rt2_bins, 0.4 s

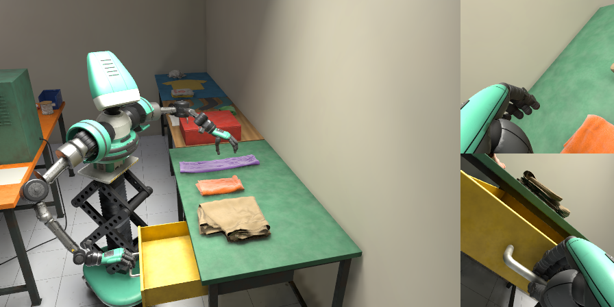R 310 -377 686, 47 32 -82, 68 46 57, 0, tips 15 44 123, 19 59 125, 4 58 125, -12 62 122, -28 60 109. L 556 246 1009, 20 4 -98, -96 -17 -20, 76, tips 15 -1 125, 21 -92 126, 4 -92 126, -12 -92 122, -27 -92 108. Base. Camera 1115 -1424 1841, -28 86 -43, 95 31 1

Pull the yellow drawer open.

0 124 125 128 128 128 128 255 128 128 128 128 128 128 128 128 128 128 128 128 128 128 128 128 128 128 128 128 128 54 128 128 128 128 128 128 128 128 128 128 128 128 128 128 128 128 128 128
